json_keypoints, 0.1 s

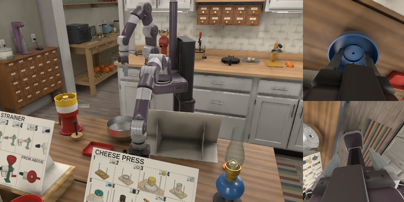R 283 -35 1103, 0 0 -100, 0 -100 0, 94. L 285 669 834, 0 -1 -100, 93 -37 0, 62. Base. Camera 390 1581 1588, -16 -90 -40, -98 18 -1
{"right": {"points": [283.2, -35.3, 1223.0, 282.9, 21.6, 1103.0, 282.9, -92.4, 1103.1]}, "left": {"points": [285.7, 669.4, 954.2, 323.6, 653.5, 834.2, 246.9, 683.7, 834.2]}, "base": [0.0, 0.0, 0.000]}

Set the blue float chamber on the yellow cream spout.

{"right": {"points": [283.2, -36.0, 1223.0, 282.8, 21.1, 1103.1, 282.8, -92.9, 1103.0]}, "left": {"points": [292.1, 661.0, 1000.4, 325.0, 645.6, 880.4, 258.1, 673.4, 880.4]}, "base": [-0.2, 0.1, 0.000]}
